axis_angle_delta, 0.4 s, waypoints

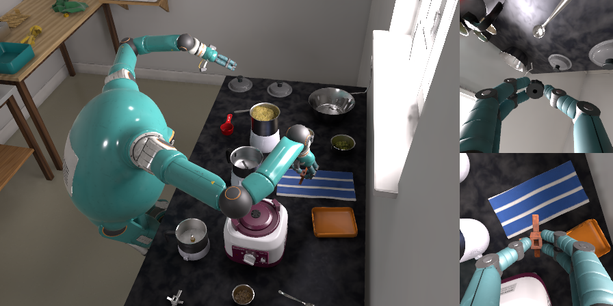R 544 -377 165, 25 16 -95, 58 -81 2, 14, tips 0 -16 146, 12 15 147, -12 15 147. L 565 278 243, 76 -28 -58, 2 91 -41, 18, tips 0 18 144, 12 -17 146, -12 -17 146. Base. Camera -65 -1229 1244, 26 68 -69, 91 -41 -6

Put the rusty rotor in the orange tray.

right position: 1.8 -12.6 -8.3; rotation: -0.62 0.79 -0.02 16.4; gripper: 0.0; thumb: 0.0 0.7 -0.3; index: 0.0 -0.5 -0.2; middle: 0.0 -0.6 -0.2
left position: 0.0 0.0 0.0; gripper: 0.3; thumb: 0.0 -1.8 -0.8; index: 0.0 1.6 -0.6; middle: 0.0 1.5 -0.6
base: 0.0 0.0 0.0
